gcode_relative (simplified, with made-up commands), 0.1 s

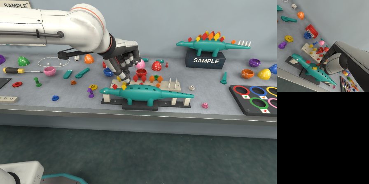R 342 -487 125, -1 -33 -94, 97 -25 8, 0, tips 21 58 176, 23 76 178, 9 64 90, -14 60 80, -31 60 72. Base. Camera -174 -465 491, 75 -10 -65, -12 -99 1

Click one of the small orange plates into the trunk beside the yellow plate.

G91 G1 X-0.1 Y-0.1 Z-1.7
